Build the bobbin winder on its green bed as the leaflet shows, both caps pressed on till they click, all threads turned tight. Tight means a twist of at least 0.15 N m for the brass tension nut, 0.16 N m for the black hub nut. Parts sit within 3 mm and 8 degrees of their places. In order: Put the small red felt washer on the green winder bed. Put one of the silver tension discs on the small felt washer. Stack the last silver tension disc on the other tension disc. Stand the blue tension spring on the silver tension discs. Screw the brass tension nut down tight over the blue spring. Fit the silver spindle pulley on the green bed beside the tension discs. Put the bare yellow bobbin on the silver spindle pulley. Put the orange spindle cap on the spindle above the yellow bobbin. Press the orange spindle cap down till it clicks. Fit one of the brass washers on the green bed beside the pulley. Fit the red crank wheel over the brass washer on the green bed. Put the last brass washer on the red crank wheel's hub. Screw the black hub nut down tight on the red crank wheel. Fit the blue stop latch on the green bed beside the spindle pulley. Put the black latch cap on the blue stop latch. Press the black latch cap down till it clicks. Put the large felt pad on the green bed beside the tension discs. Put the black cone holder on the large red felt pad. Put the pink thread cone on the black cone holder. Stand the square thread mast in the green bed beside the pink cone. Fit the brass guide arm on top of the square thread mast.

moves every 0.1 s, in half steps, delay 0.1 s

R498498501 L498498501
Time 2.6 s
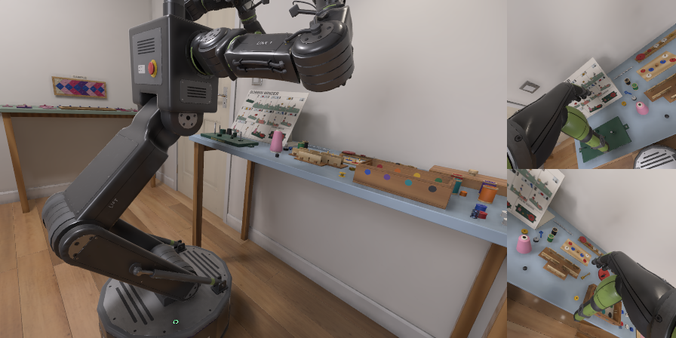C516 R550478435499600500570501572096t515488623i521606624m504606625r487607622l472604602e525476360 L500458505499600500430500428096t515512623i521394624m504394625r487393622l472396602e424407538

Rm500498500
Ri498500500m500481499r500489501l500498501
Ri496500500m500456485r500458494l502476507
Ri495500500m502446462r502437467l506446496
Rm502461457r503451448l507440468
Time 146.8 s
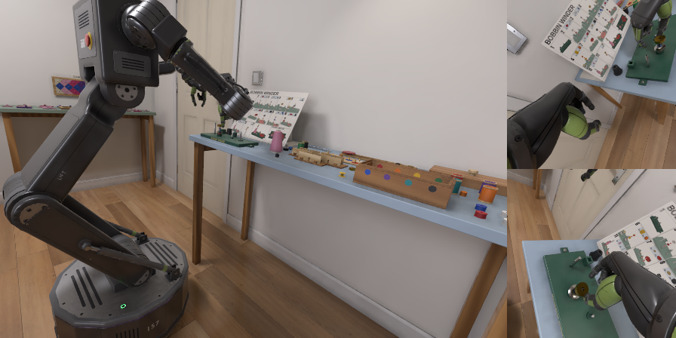C516 R461528546499600499505501600022t507520624i515569625m506544574r490540565l478539559e484500451 L420510602500600501401500489013t515473624i515433625m506456574r490459566l479460560e325477581

R459498463t511507500l501500500
R474498440t510511499e510504453
R508498450t503504500
R534498478t499500500
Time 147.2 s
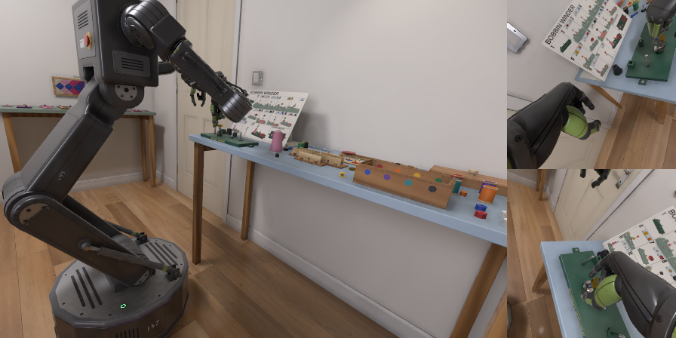C516 R454528539499600500505500600018t517524624i515570625m506544574r490540566l479539559e484502447 L420510602500600501401500489013t515473624i515433625m506456574r490459566l479460560e325477581

R546498496
R555500504t498499500
R551502530i497491499
R527500554i498489498
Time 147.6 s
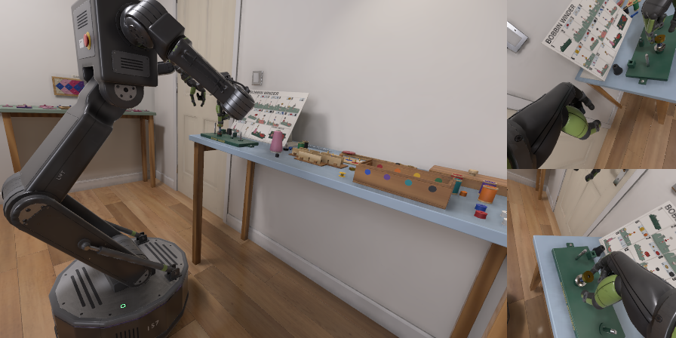C516 R462528538499600500504500600020t516524624i515575626m506544574r490540566l479539559e486500443 L420510602500600500401500489013t515473624i515433625m506456574r490459566l479460560e325477581

R493496545i500496499
R463496517i501500500
R454496501i500501501
R453496492t506502500
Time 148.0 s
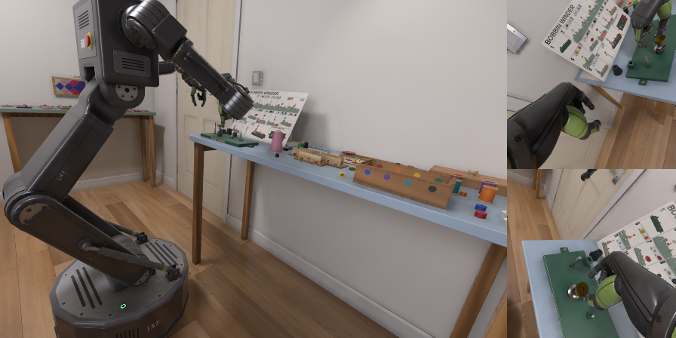C516 R462529546499600499505501600019t509522624i515569625m506543574r490540566l479539559e484500451 L420510602500600501401500489013t515473624i515433625m506456574r490459566l479460560e325477581

R459496463t511507500
R473498438t511510500
R506500451t503504500
R535498480t499500500
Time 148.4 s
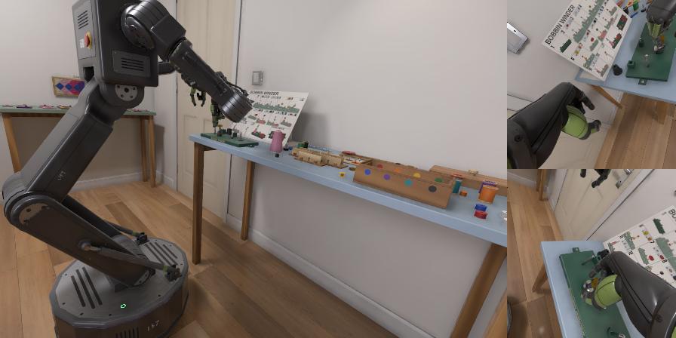C516 R454528539499600500505500600018t517524624i515570626m506543574r490540566l479539559e484502447 L420510602500600501401500489013t515473624i515433625m506456574r490459566l479460560e325477581

R548498495
R552500500t498499500
R528500512i498491498
R492500523i499488498
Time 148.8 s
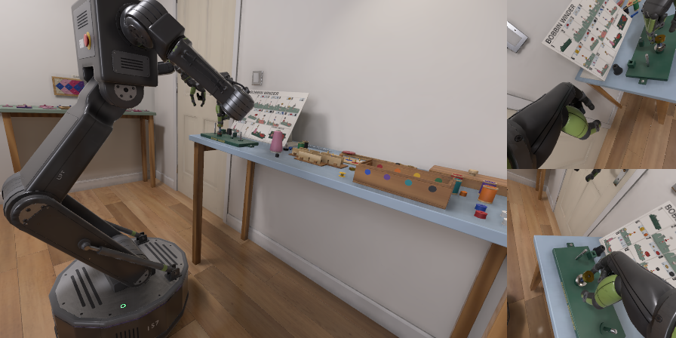C516 R461528538499600500504500600021t515524624i515576627m506544574r490540566l479539559e486500443 L420510602500600500401500489013t515473624i515433625m506456574r490459566l479460560e325477581

R482498520i500491498
R489496508
Ri501500500
hold
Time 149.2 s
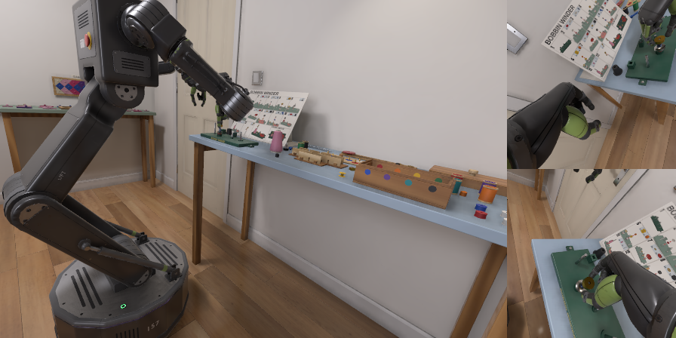C516 R459528541499600500505500600017t515524624i515568625m506543574r490540566l479539559e484501448 L420509602500600501401500489013t515473624i515433625m506456574r490459566l479460560e325477581

hold
Ri500501501
R498498494
R478498479i499501500
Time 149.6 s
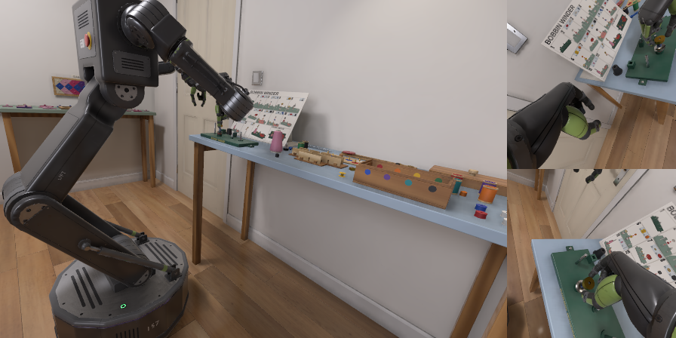C516 R459528541499600500505500600017t515524624i516570626m506543574r490540566l479539559e484501448 L420510602500600501401500489013t515473624i515433625m506456574r490459566l479460560e325477581

R464498467
R490498473
R527498486i500496499
R546498496i500496500
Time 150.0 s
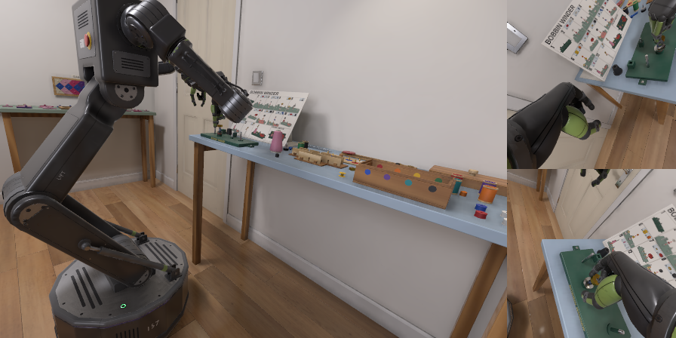C516 R455528537498600500504500600019t515524624i516573626m506544574r490540566l479539559e484502445 L420509602500600501401501489013t515473624i515433625m506456574r490459566l479460560e325477581

R554498503
R551500530i498489499
R528500556i499487498
R491496546i499497499
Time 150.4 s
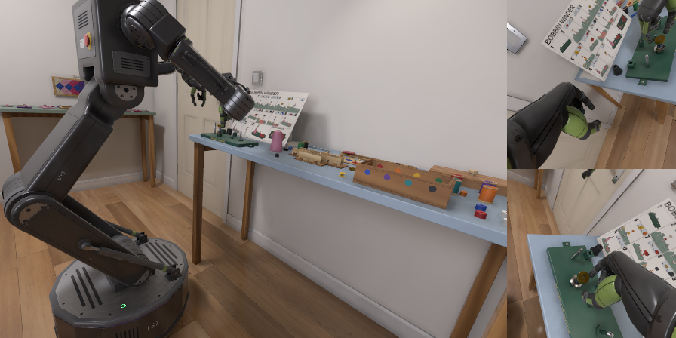C516 R463529540499600500505500600018t515524624i515571626m506544574r490540566l479539559e486500445 L420510602500600501401500489013t515473624i515433625m506456574r490459566l479460560e325477581

R463496517i500502500
R456496500
R453498492t506502500e493504507
R457498465t512506500
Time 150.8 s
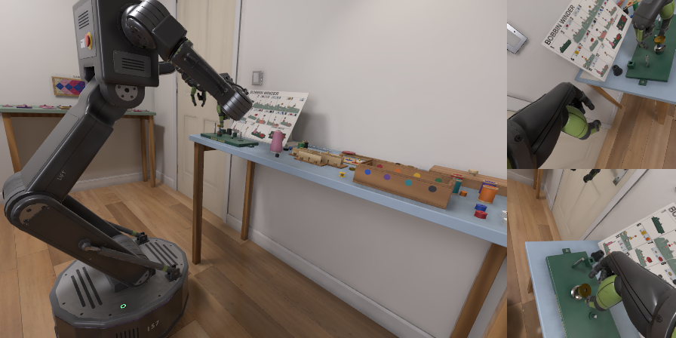C516 R459529545499600499505501600024t505517624i515569625m506544574r490540566l479539559e483501452 L420509602500600501401500489013t515473624i515433625m506456574r490459566l479460560e325477581

R474496440t512510500
R506498451500500500500t503504500
R535498480t499500500
R548500495t497499500
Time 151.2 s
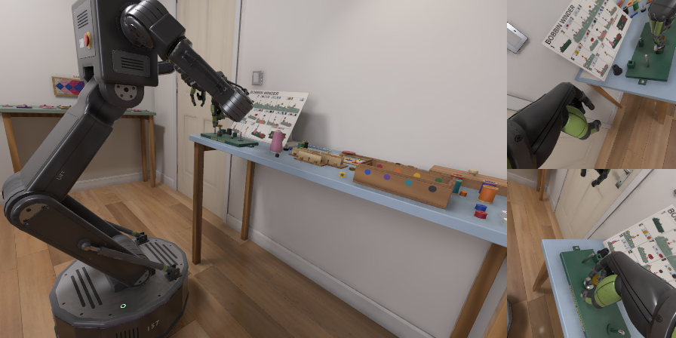C516 R455528537499600500504500600017t518525624i516570626m506544574r490540566l479539559e484501445 L419509602500600501401501489013t515473624i515433625m506456574r490459566l479460560e325477581

R554500503
R548502529i498491499
R527500554i499489499
R493496545i499497499
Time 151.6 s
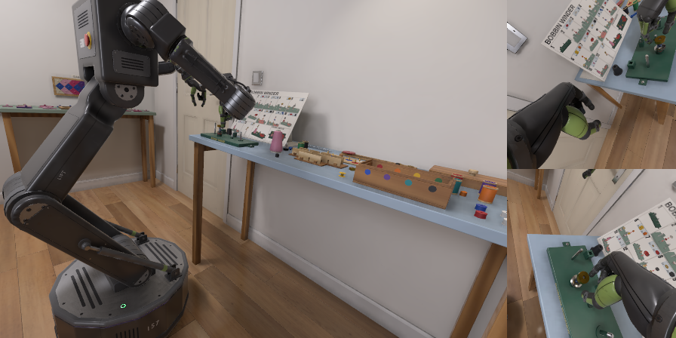C516 R464529542499600500504500600018t515524624i515571626m506544574r490540566l479539559e486499445 L420510602500600501401500489013t515473624i515433625m506456574r490459566l479460560e325477581

R463496517
R454496501i500501500
R453498492t506501500
R457496465t512505500
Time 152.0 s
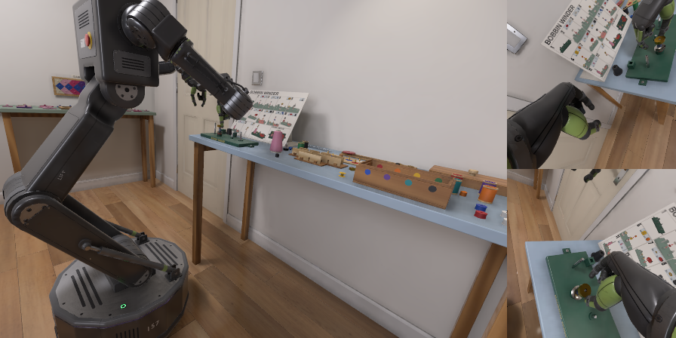C516 R459529545499600499505501600024t505517624i515569625m506544574r490540566l479539559e484500452 L420509602500600501401500489013t515473624i515433625m506456574r490459566l479460560e325477581

R471496440t512510499
R506500451t504504500
R536500479t499501500
R547500493
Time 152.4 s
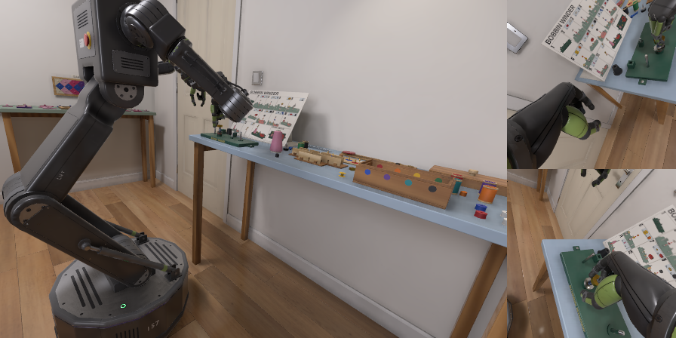C516 R455528537498600500504500600017t518525624i516570625m506544574r490540566l479539559e484502445 L419509602501600501401501489013t515473624i515433625m506456574r490459566l479460560e325477581

R556500502t498499500
R551502530
R527500554i499489499
R490496544i500497499
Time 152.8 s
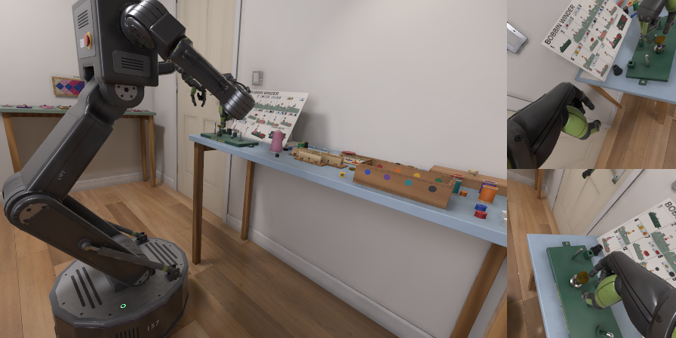C516 R464529542498600500504500600018t515524624i515571625m506543574r490540566l479539559e486500445 L421510602500600501401500489013t515473624i515433625m506456574r490459566l479460560e325477581

R461496518i500499500
R454496501i500501500
R454498491t506503500
R459496463t511507500
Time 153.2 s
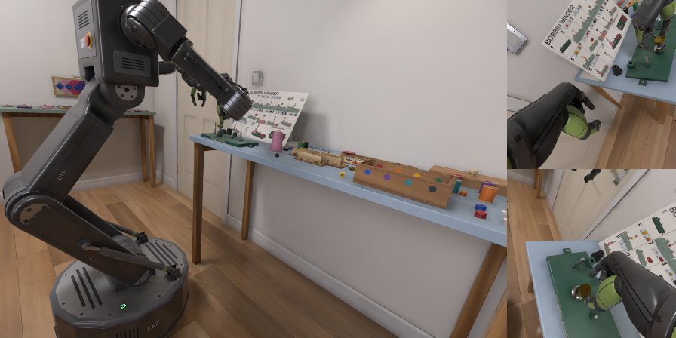C516 R459529545499600499505501600026t506516624i515570625m506543574r490540566l479539559e484500452 L420509602500600501401500489013t515473624i515433625m506456574r490459566l479460560e325477581

R474498440t510511500
R508500453t503504500
R535498480t499500500
R547498493e518482484
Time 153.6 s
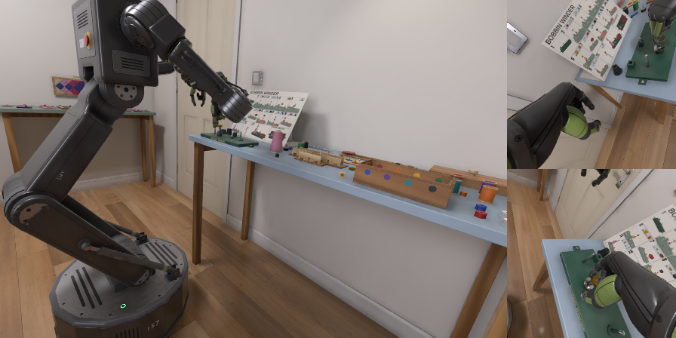C516 R455529537498600500504500600017t517525624i516571625m506544574r490540566l479539559e484502445 L419509602500600501401501489013t515473624i515433625m506456574r490459566l479460560e325477581

R552500500t498499500
R527500510i498490499
R490498524i499488499
R481498521i500491499
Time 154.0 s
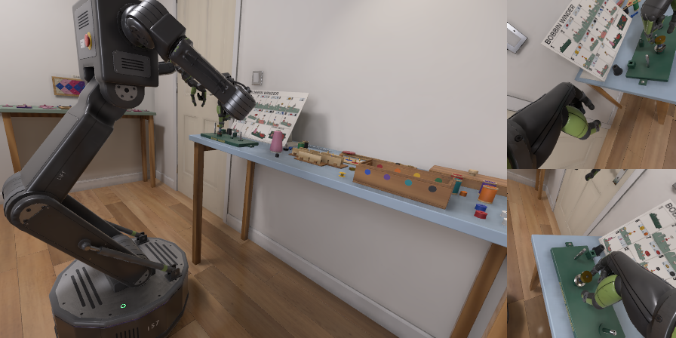C516 R461529539498600500504500600019t515524624i515573626m506543574r490540566l479539559e486500444 L421510602500600501401500489013t515473624i515433625m506456574r490459566l479460560e325477581

Ri500495499
Ri500501500
hold
Ri500502500
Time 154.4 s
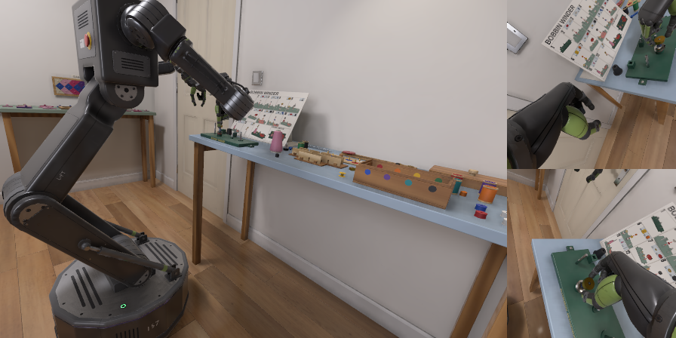C516 R459529541499600500505500600017t515524624i515568625m506543574r490540566l479539559e485500448 L420509602500600501401500489013t515473624i515433625m506456574r490459566l479460560e325477581

hold
R496498495i500501500
R478498479
R464498464
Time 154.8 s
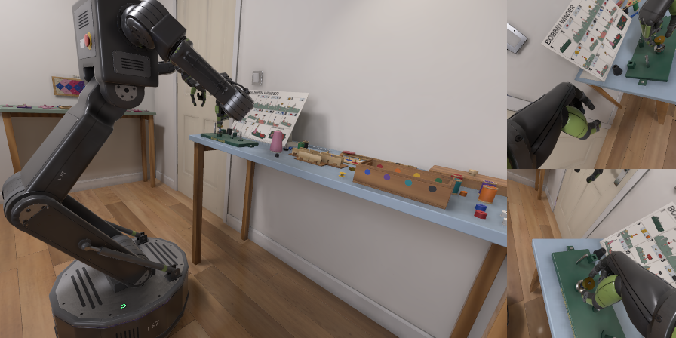C516 R458529541499600500505500600017t515524624i515570625m506544574r490540566l479539559e485500448 L420510602500600501401500489013t515473624i515433625m506456574r490459566l479460560e325477581

R490498473
R528498487i500496500
R546498496i500497500
R554498503i499495499
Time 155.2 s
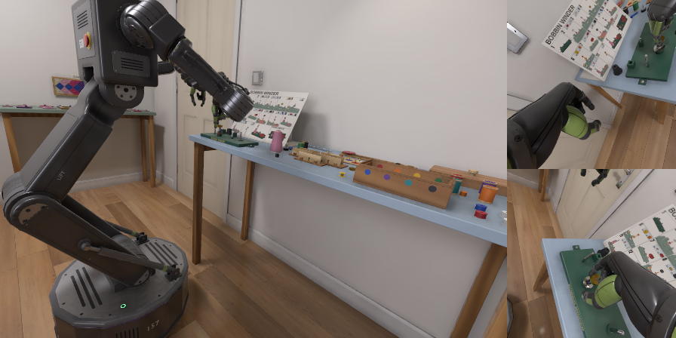C516 R456528537498600500503500600020t515524624i517575626m506544574r490540566l479539559e485501444 L419509602501600501401501489013t515473624i515433625m506456574r490459566l479460560e325477581

R551500530i498489498
R530500555i499487498
R491496546i499497500
R461496518i500501500
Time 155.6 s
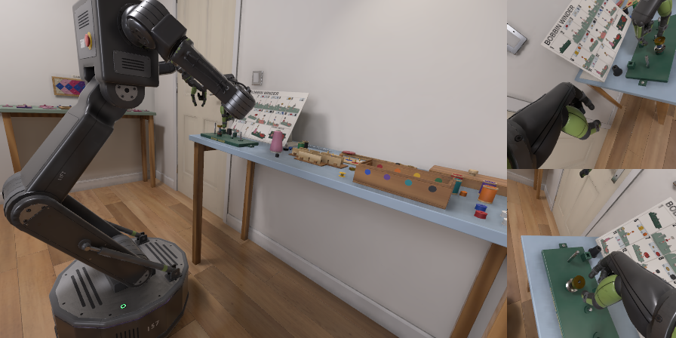C516 R464529545498600499504501600016t515524624i515567625m506543574r490540566l479539559e486499448 L421509602500600501401500489013t515473624i515433625m506456574r490459566l479460560e325477581

R454496501
R455498493i500502500
R465496469t512506500
R486496446t512510500
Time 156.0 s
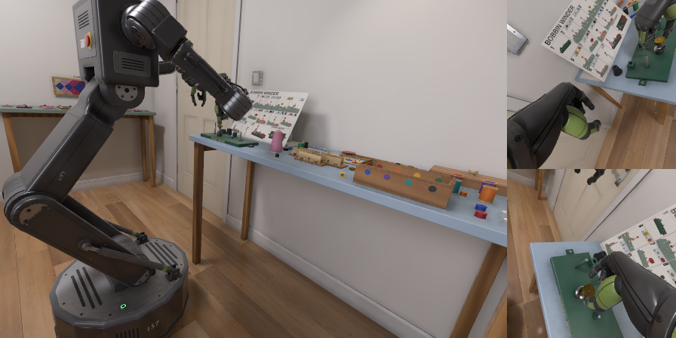C516 R456529544499600500504500600024t510518625i515569625m506544574r490540566l479539559e483501452 L420509602500600501401500489013t515473624i515433625m506456574r490459566l479460560e325477581

R527498456t504505499
R555498484t499500500
R551502520t497499500i499495499
R517500544i500492499
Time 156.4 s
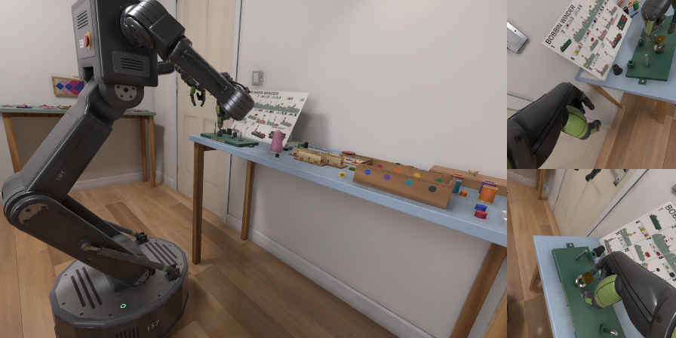C516 R462529539499600500504500600019t517525624i515574626m506544574r490540566l479539559e486500444 L419510602500600501401500489013t515473624i515433625m506456574r490459566l479460560e325477581

R471496538i500497500
R442498512i500499500
R451498474e496506491
R481496450t508508500
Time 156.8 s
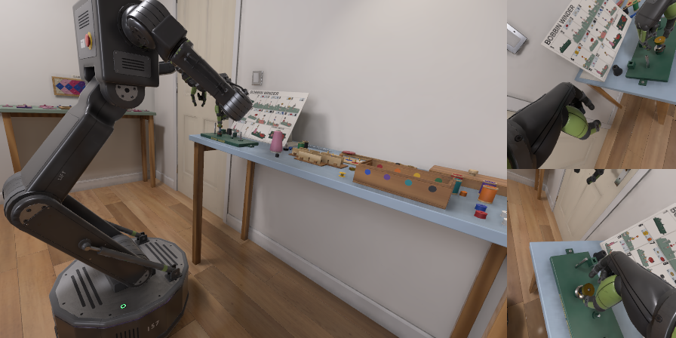C516 R456529544499600499504501600023t511518625i515570625m506543574r490540566l479539559e483501451 L420510602500600501401500489013t515473624i515433625m506456574r490459566l479460560e325477581

R528498457t503503500
R557500483t501501500
R554500520t499499500
R522500544i499491499
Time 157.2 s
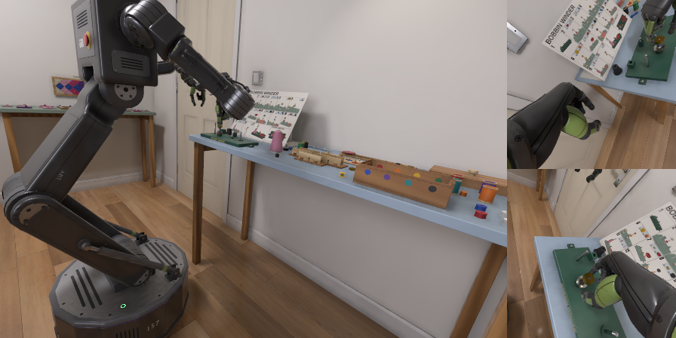C516 R460528538499600501504500600021t516524624i516577626m506544574r490540566l479539559e486500444 L419509602501600501401501489013t515473624i515433625m506456574r490459566l479460560e325477581

R471498538i499498500
R443498509
R451496474
R482496451t508507500
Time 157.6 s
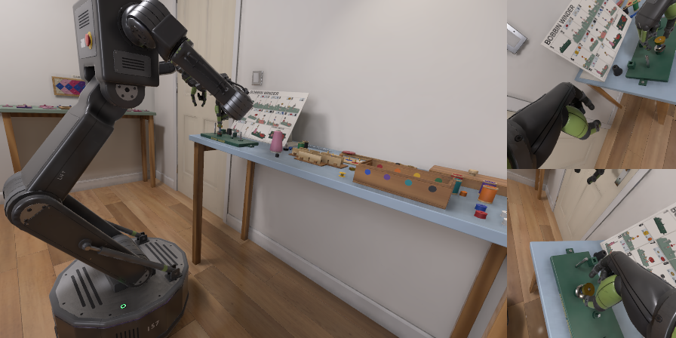C516 R456529544499600500504500600023t511519625i515570625m506543574r490540566l479539559e484500451 L420510602500600501401500489013t515473624i515433625m506456574r490459566l479460560e325477581

R528500457t503503500
R555498484t500501500
R551500520
R517500544i500491499
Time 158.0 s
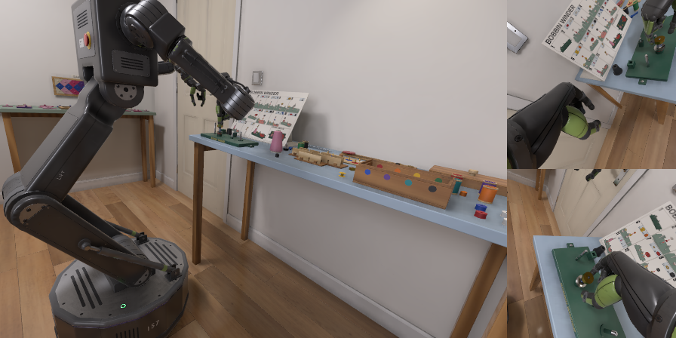C516 R462529539499600500504500600019t515524625i515573626m506543574r490540566l479539559e486500444 L420510602500600501401500489013t515473624i515433625m506456574r490459566l479460560e325477581

R471498538i500497500
R443498509i500499500
R450496472
R478496449t511506500
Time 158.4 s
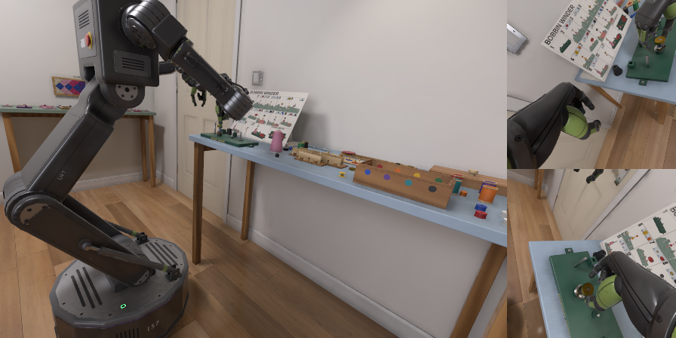C516 R456529544499600499504501600023t509519625i515569626m506543574r490540566l479539559e484500451 L420510602500600501401500489013t515473624i515433625m506456574r490459566l479460560e325477581

R528498457
R555498484t501501500
R554502520t499500500
R527502544i499491499
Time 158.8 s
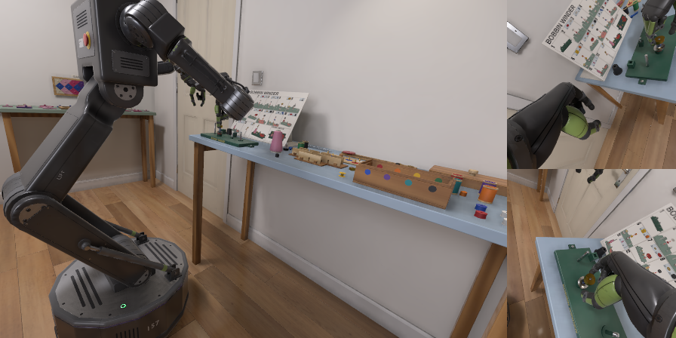C516 R461529539499600500504500600020t516524624i515574626m506544574r490540566l479539559e485500444 L419510602501600501401501489013t515473624i515433625m506456574r490459566l479460560e325477581

R473498537i500497499
R445496513i500499500e488506531
R466496487
R501494474t510507500i500501500
